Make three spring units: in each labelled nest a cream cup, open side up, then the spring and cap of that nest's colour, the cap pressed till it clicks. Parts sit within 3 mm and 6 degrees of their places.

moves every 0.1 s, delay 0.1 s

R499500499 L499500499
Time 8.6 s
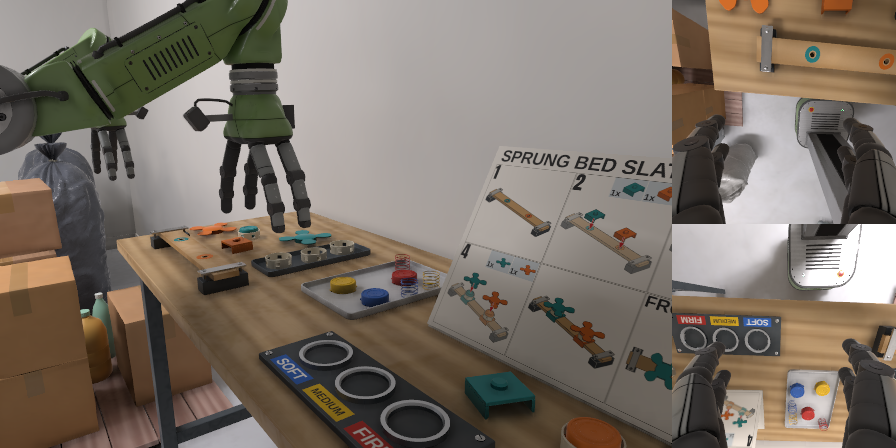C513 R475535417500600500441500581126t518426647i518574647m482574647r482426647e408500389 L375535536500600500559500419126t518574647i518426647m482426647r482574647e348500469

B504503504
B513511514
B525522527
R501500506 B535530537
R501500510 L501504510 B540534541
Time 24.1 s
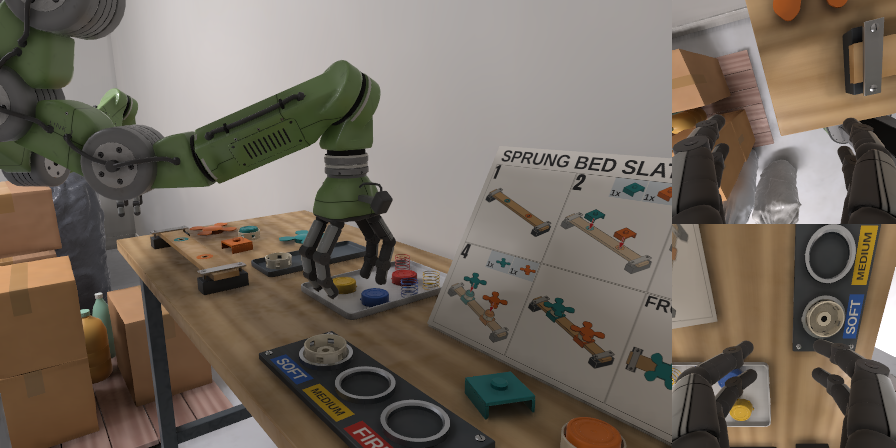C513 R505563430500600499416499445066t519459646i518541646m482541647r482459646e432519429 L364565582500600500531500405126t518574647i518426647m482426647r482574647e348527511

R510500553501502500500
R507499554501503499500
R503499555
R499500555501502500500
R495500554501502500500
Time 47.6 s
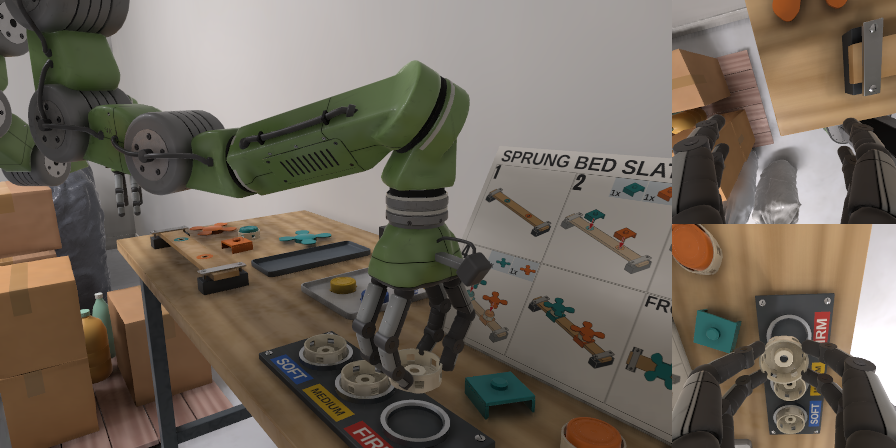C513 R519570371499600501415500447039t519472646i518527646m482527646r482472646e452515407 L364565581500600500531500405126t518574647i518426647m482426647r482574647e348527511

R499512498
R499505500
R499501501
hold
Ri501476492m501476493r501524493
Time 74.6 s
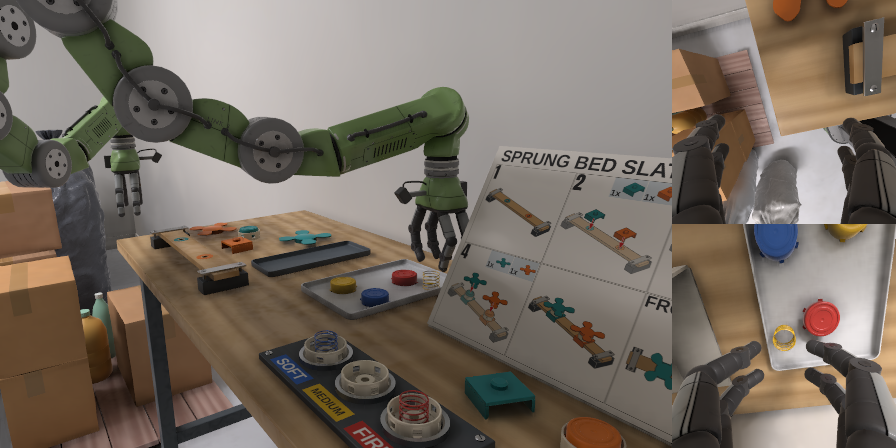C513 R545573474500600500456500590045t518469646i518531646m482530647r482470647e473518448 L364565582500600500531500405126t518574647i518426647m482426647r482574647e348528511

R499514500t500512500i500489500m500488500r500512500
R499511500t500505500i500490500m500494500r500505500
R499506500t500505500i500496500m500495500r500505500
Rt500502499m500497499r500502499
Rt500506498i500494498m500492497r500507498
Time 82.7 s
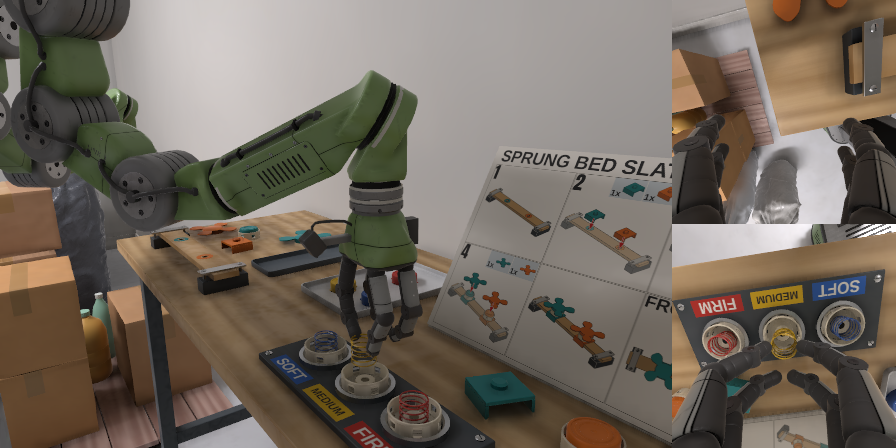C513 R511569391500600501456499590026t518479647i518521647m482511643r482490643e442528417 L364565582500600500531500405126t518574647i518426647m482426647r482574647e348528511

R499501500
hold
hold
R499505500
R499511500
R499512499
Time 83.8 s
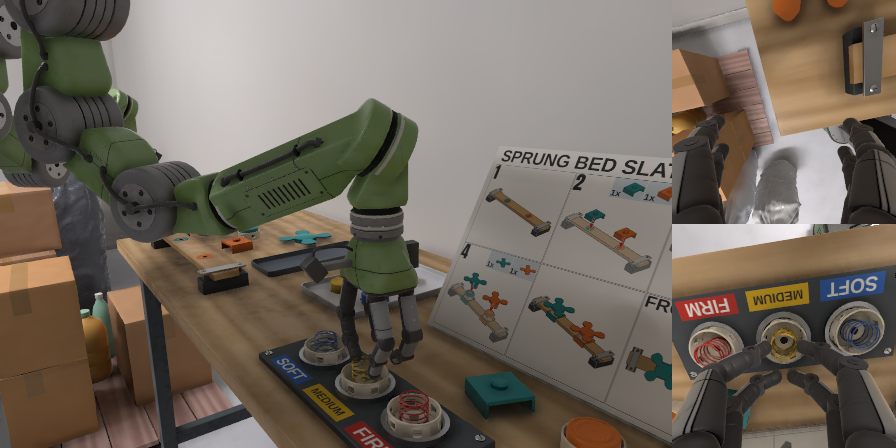C513 R511576391500600500456500590026t518479647i518521647m482511643r482490643e441531418 L364565582500600500531500405126t518574647i518426647m482426647r482574647e348528511

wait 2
Rt500504499i500494498
R499498499t500499500i500499500
Ri500501500m500501500r500499500
R499498500t500498500i500502500m500502500r500498500
R499498500t500498500i500502500m500503500r500497500
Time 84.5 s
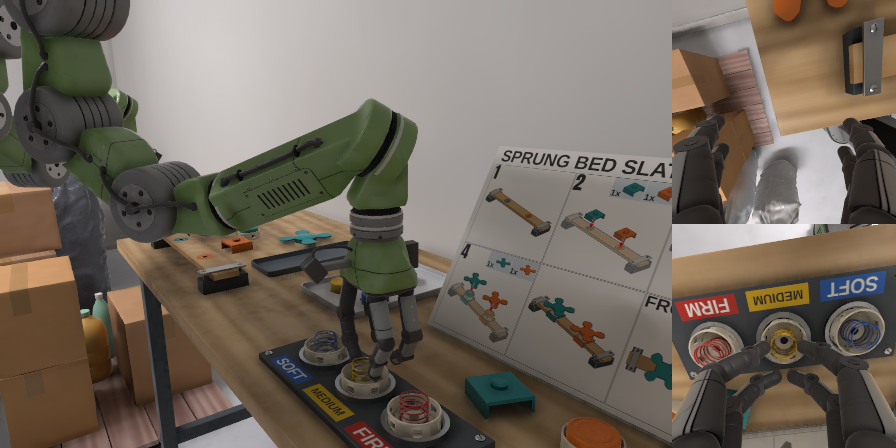C513 R511575391500600500456500590029t518478647i518523647m482511643r482489643e441531418 L364565582500600500531500405126t518574647i518426647m482426647r482574647e348528511

R500496500t500497500i500503500m500504500r500496500
R500489501t500493500i500508500m500513502r500487502
R500482505t500488500i500513500m500520503r500480503
R502477516t500489500m500520503r500480503
R505476529r500486502
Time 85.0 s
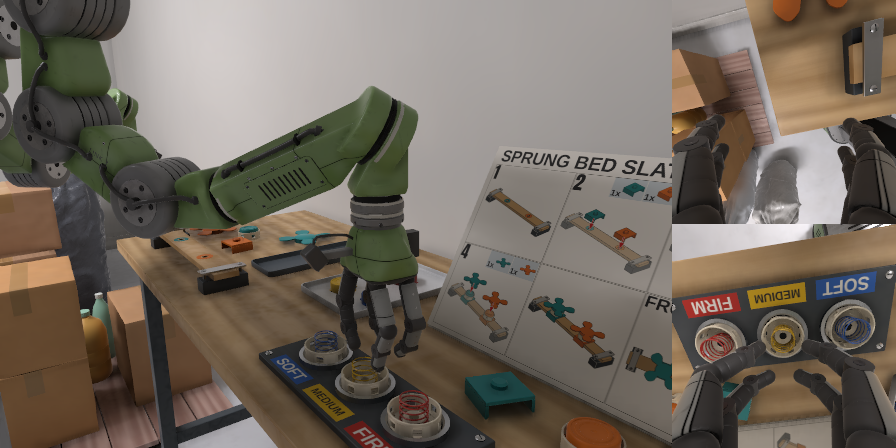C513 R511570392500600500456500590048t518468647i518532647m482526646r482474645e442528418 L364565582500600500531500405126t518574647i518426647m482426647r482574647e348528511

R507483540m500508501r500492501
R508491547m500504500
R509497550
R510498550
R509499550
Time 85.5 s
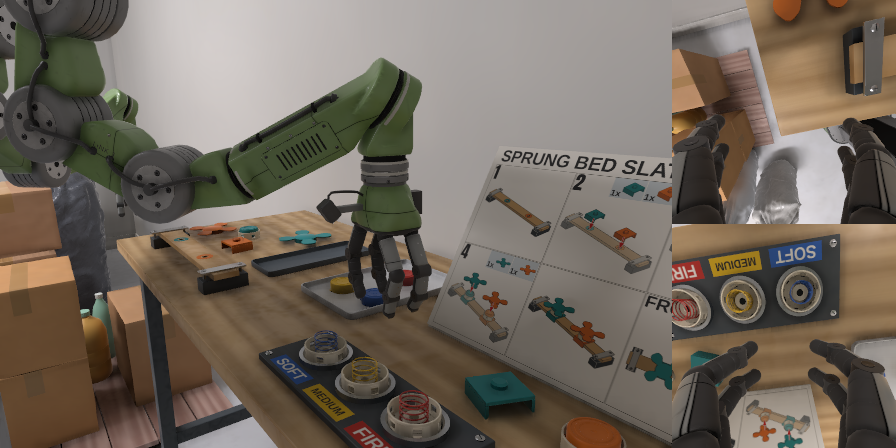C513 R516564416500600499456500590057t518463647i518537647m482537647r482464647e444526425 L364565582500600500531500405126t518574647i518426647m482426647r482574647e348528511

R509500550
R509500550
R509499550
R509499550
R510499550
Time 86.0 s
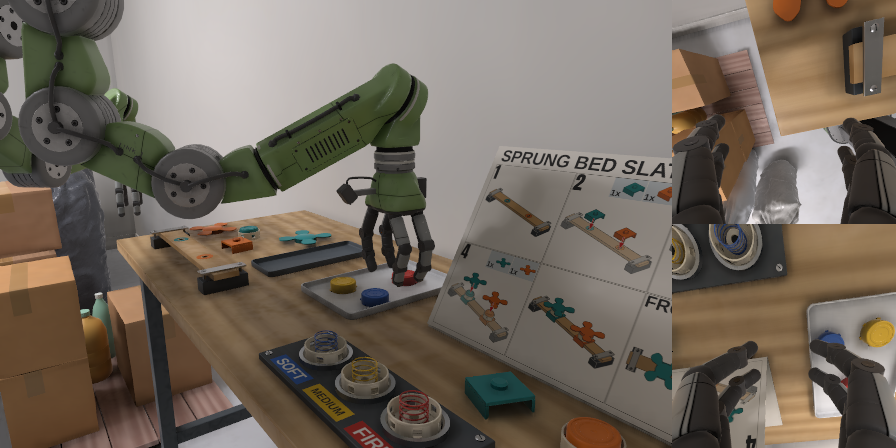C513 R522564443500600499456500590057t518463647i518537647m482537647r482463647e451527434 L364565582500600500531500405126t518574647i518426647m482426647r482574647e348528511

R510499550
R509499550
R509501548
R508504546
R507511537
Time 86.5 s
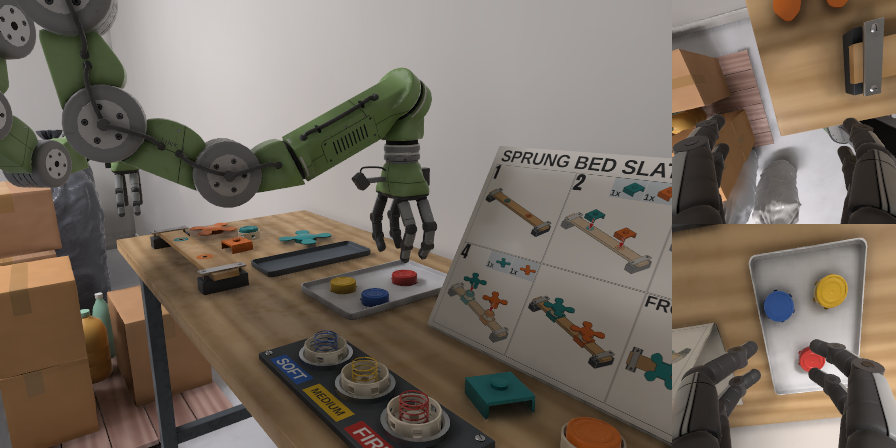C513 R528564470500600499456500590057t518463647i518537647m482537647r482463647e460525446 L364565582500600500531500405126t518574647i518426647m482426647r482574647e348528511

R505517527
R502519515
R501517506
R500512501
R499505499
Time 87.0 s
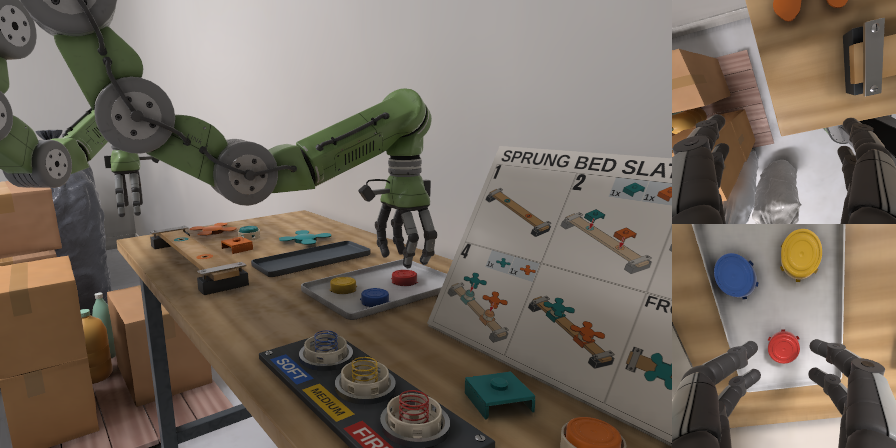C513 R530573481500600500456500590057t518463647i518537647m482537647r482463647e462527449 L364565582500600500531500405126t518574647i518426647m482426647r482574647e348528511

R499501499
R499500499
hold
hold
R500507499t500505500i500495500m500495500r500505500
R499515498
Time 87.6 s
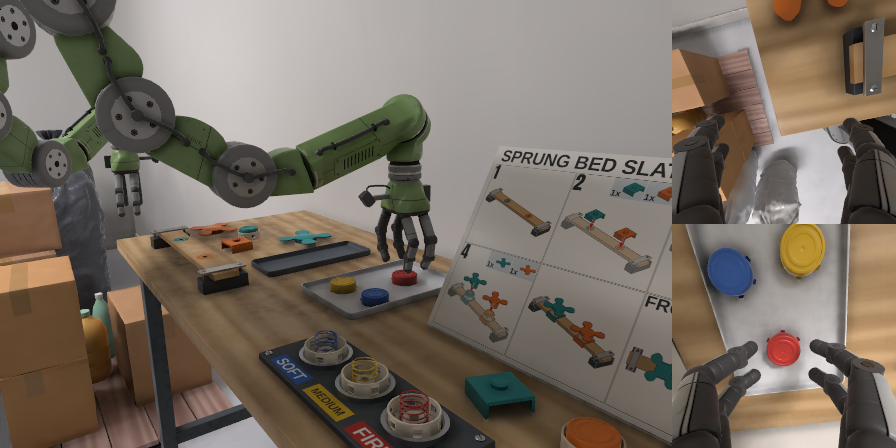C513 R530574481500600500456500590057t518463647i518537647m482537647r482464647e462528449 L364565582500600500531500405126t518574647i518426647m482426647r482574647e348528511

R499516498t500506500i500495500m500495500r500505500
R499512499t500506500i500495500m500495500r500505500
R499506500t500506500i500495500m500495500r500505500
Rt500506500i500495500m500495500r500505500
Rt500506500i500494500m500495500r500505500
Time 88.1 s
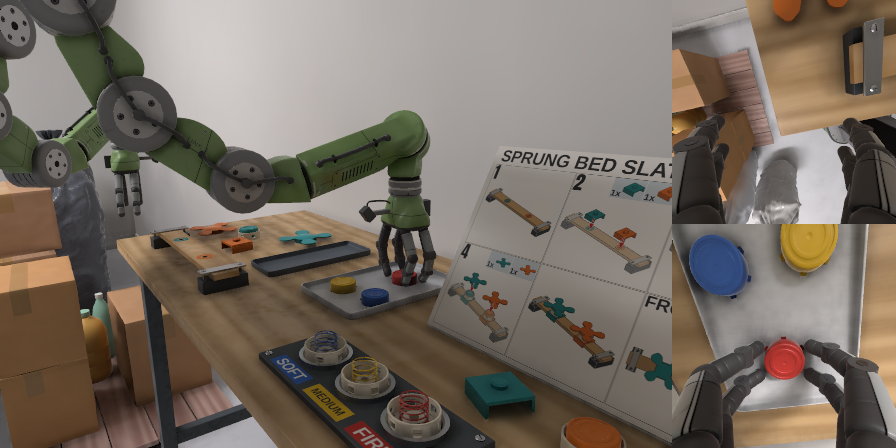C513 R530581481500600500456500590040t518473647i518529647m482530647r482471647e461529449 L364565582500600500531500405126t518574647i518426647m482426647r482574647e348528511

Rt500506500i500494500m500495500r500505500
Rt500506500i500494500m500495500r500505500
Rt500501500i500499500m500498500r500505500
Rm500500499r500505500
Rt500506498i500493498m500494498r500505498
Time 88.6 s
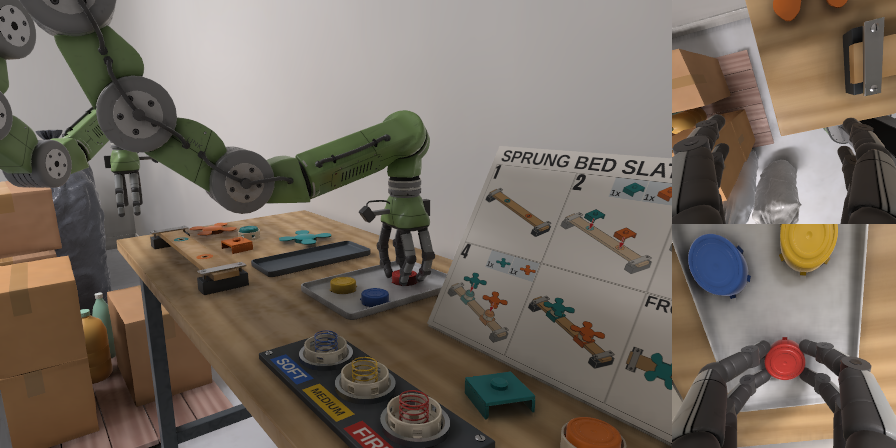C513 R530581481500600500456500590032t518477648i518525647m482526647r482477647e461529449 L364565582500600500531500405126t518574647i518426647m482426647r482574647e348528511

Rt500511496i500485495m500486496r500511496
Rt500513495i500482494m500483495r500513495
R500498499t500512496r500513496
R500491499
R499481498
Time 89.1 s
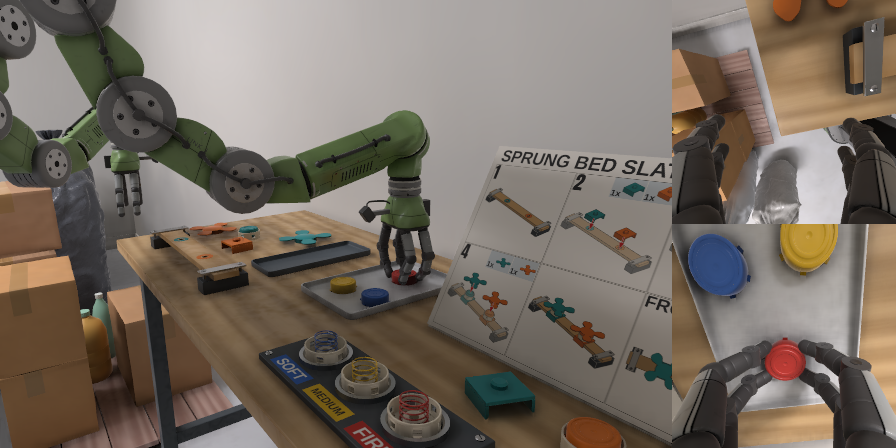C513 R530581481500600500456500590028t519480646i518524646m482524646r482478646e461529449 L364565582500600500531500405126t518574647i518426647m482426647r482574647e348528511

R497470492
R494464484i500483495m500484495r500514495
R490468472t500513496i500481494m500482495r500516495
R487478460t500514495i500479493m500480494r500518494
R486489452t500515494m500479493r500519493
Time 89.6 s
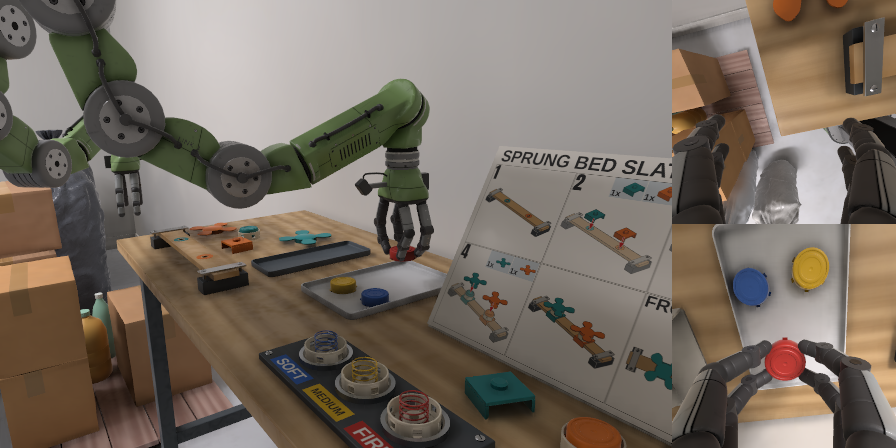C513 R527565472501600501456500590028t519479647i518523646m482524646r482478646e458527444 L364565582500600500531500405126t518574647i518426647m482426647r482574647e348528511

R487496449
R488500448m500480493
R489501448
R490501448
R491500448
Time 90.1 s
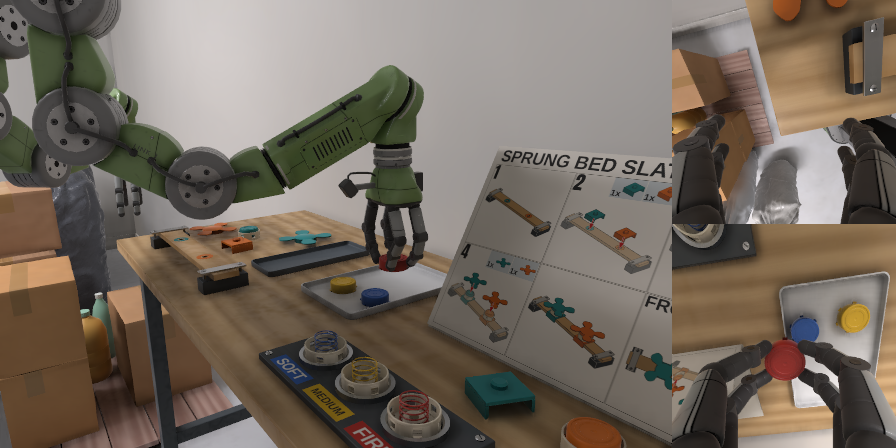C513 R521564445501600501456499590027t519480646i518523646m482524646r482479646e448528432 L364565582500600500531500405126t518574647i518426647m482426647r482574647e348528511

R492500447
R493500447
R495500448
R496500448
R497499448
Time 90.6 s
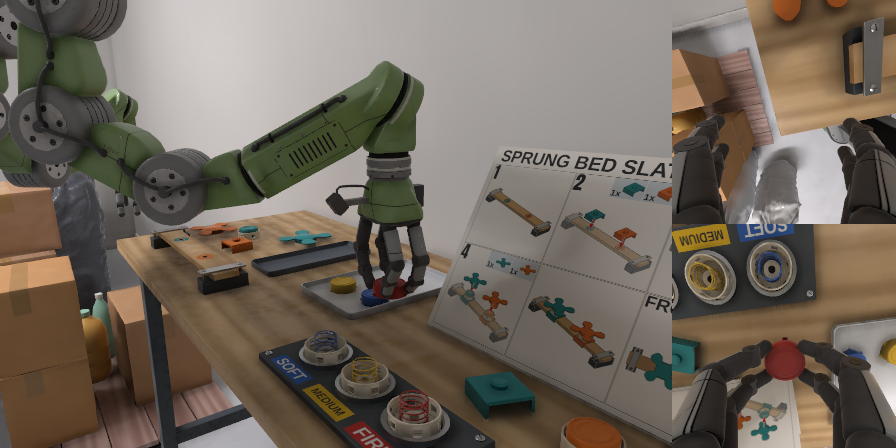C513 R517564417500600501456499590027t519480646i518523646m482524646r482479646e445527424 L364565582500600500531500405126t518574647i518426647m482426647r482574647e348528511

R499499448
R500499448t499512496i501482494m501483495r501516495
R500500448t499511496i501484495m501485495r501514495
R501500449t499513496i501482494m501483495r501516495
R503501451t499514495i501480493m501481493r501518493
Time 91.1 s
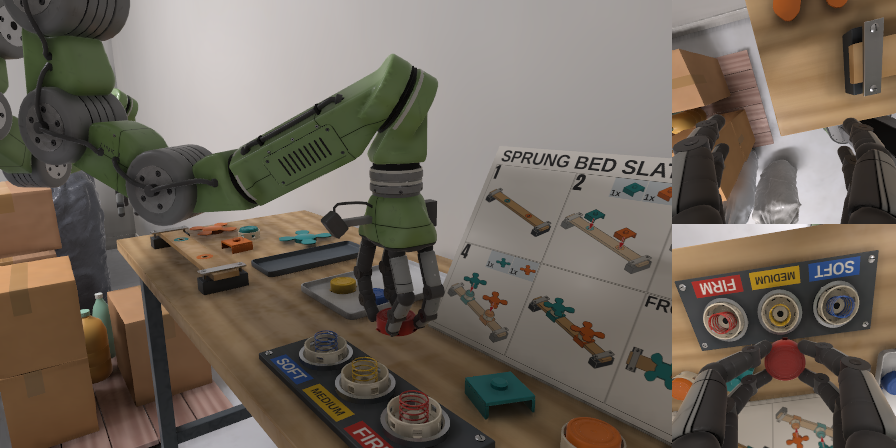C513 R517564389500600501456499590028t519479646i518523646m482524646r482478646e449525414 L364565582500600500531500405126t518574647i518426647m482426647r482574647e348528511

R503503458t500515495i501479493m501480493r501519493
R503506466i501479493m501480493r501519493
R502509477i501479493m501480493r501519493
R501511486
R499509493t499513496i501482494m501483495r501516495
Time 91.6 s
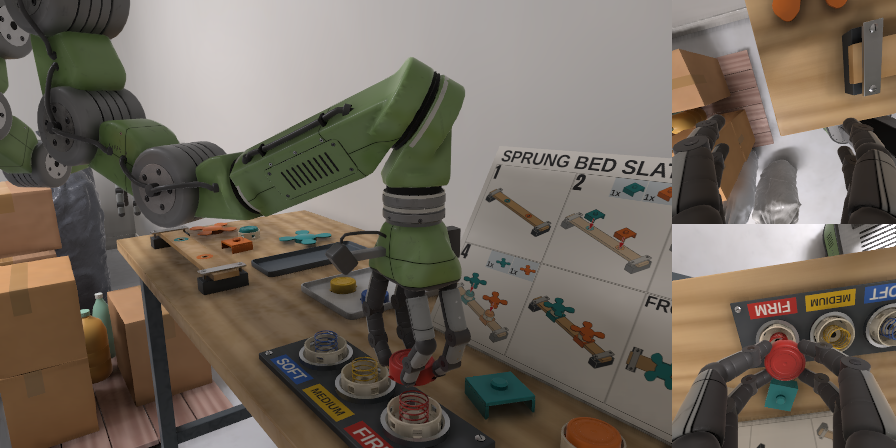C513 R518568371500600501456499590027t519480647i518523646m482524646r482479646e454525406 L364565581500600500531500405126t518574647i518426647m482426647r482574647e348528511

R499504498t499510497i501485496m501486496r501513496
Ri501485496m501486496r501513496
Ri501485496m501486496r501513496
Ri501485495m501486496r501513496
hold
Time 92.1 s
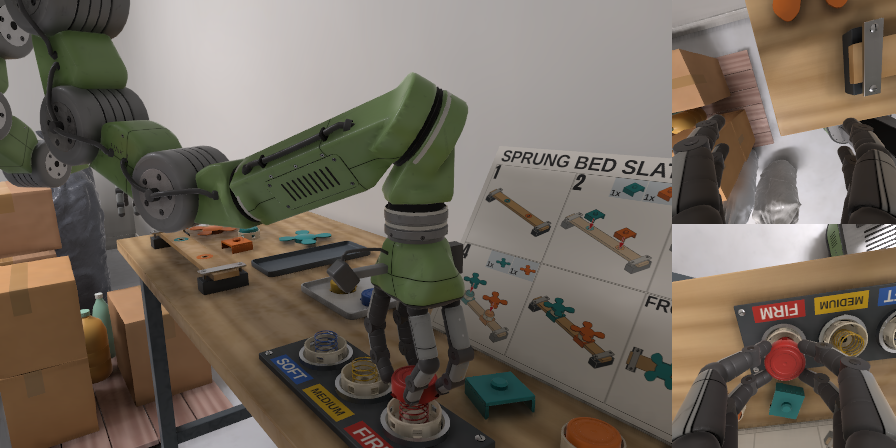C513 R519570370500600500456500590028t519479647i518523647m482524646r482478646e453525406 L364565582500600500531500405126t518574647i518426647m482426647r482574647e348528511

R499500500500500499500
R498505500503500494500
R498510500506500489500
R498511499506500489500
R497508499504500492500
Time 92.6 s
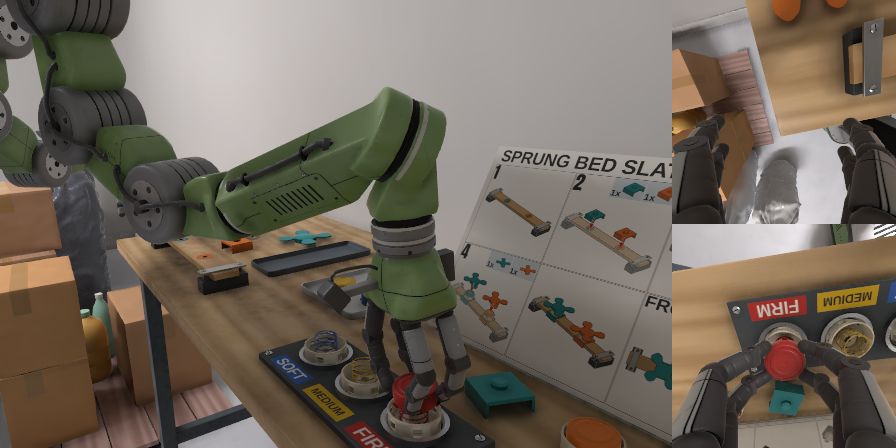C513 R519573370512599506456500590028t519479647i518523647m482524646r482478646e449530406 L364565582500600500531500405126t518574647i518426647m482426647r482574647e348528511

R496504499502500495500i501485495m501486496r501513496
R496501499500500499500i501485495m501486496r501513496
R498500499497500504500i501485495m501486495r501513495
R500501500496500508500i501485495m501486495r501513495
R502502501495500510500i501485495m501486496r501513496
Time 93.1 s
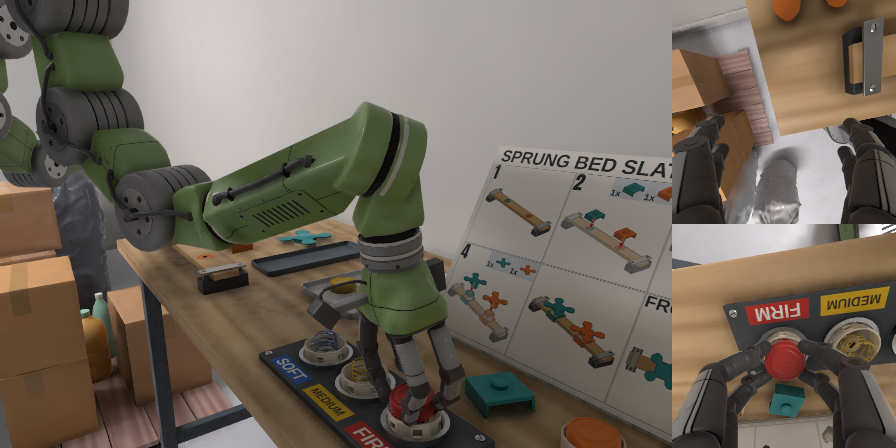C513 R518575369510599505456500590028t519479647i518523647m482524646r482478646e449530407 L364565582500600500531500405126t518574647i518426647m482426647r482574647e348528511

R502502502495500510500i501485495m501486496r501513496
R501501501497500506500i501485495m501486496r501513496
R500501500499500502500i501485495m501486496r501513496
R499500500t499512496i501484495m501485496r501514496
Rt499513496i501482494m501483495r501516495
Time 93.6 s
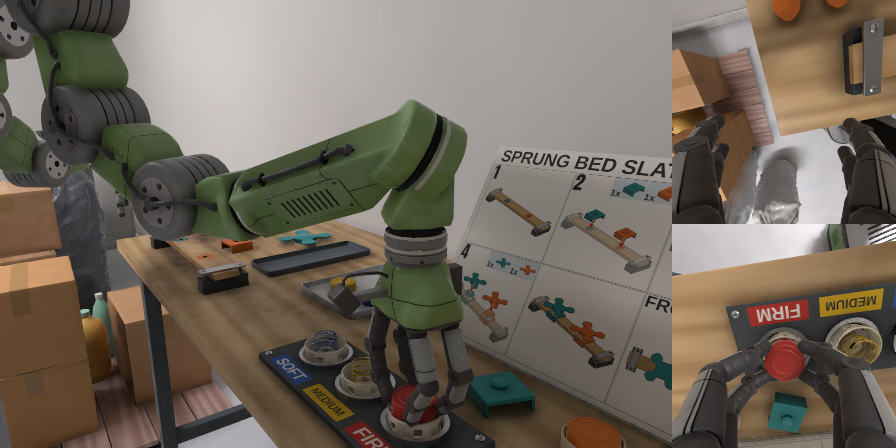C513 R519576370500600500456500590028t518479647i518523646m482524646r482478646e453528407 L364565582500600500531500405126t518574647i518426647m482426647r482574647e348528511

Rt500511497i501486496m501486496r501513496
Rt500504499i500495499m500495499r500504499
R499499500t500499500i500501500m500501500r500499500
Rt500498500i500501500m500501500r500499500
R499498500t500498500i500502500m500502500r500498500
R499497500t500498500i500502500m500502500r500498500
R499495500t500497500i500503500m500503500r500497500
R499489500r500497500
